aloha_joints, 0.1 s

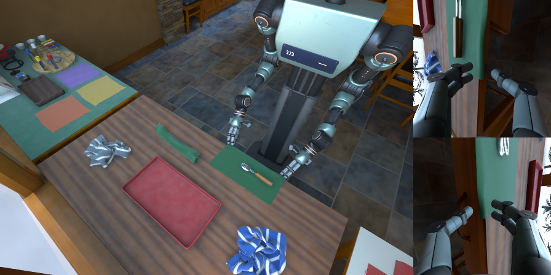R joints -35 -4 106 27 -29 -28, 357 -164 797, 69 24 -69, 71 0 71, 33, tips 0 -26 145, 12 24 147, -12 24 147. L joints -35 -5 105 27 -30 -30, 360 158 797, 68 -25 -69, -71 1 -71, 33, tips 0 25 145, 12 -24 147, -12 -24 147. Torso joints 821. Base. Camera 998 148 1724, -49 -38 -78, -61 79 0
[-0.604, -0.083, 1.840, 0.478, -0.526, -0.517, 0.26, 0.000, 0.025, 0.145, 0.012, -0.024, 0.147, -0.012, -0.024, 0.147, -0.616, -0.070, 1.844, 0.478, -0.510, -0.490, 0.26, 0.000, -0.026, 0.145, 0.012, 0.024, 0.147, -0.012, 0.024, 0.147, 0.821, 0.000, 0.000, 0.000]

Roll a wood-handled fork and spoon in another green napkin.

[-0.576, -0.076, 1.790, 0.503, -0.504, -0.535, 0.27, 0.000, 0.026, 0.145, 0.012, -0.025, 0.147, -0.012, -0.024, 0.147, -0.587, -0.064, 1.792, 0.502, -0.486, -0.511, 0.26, 0.000, -0.025, 0.145, 0.012, 0.024, 0.147, -0.012, 0.024, 0.147, 0.821, 0.000, 0.000, 0.000]
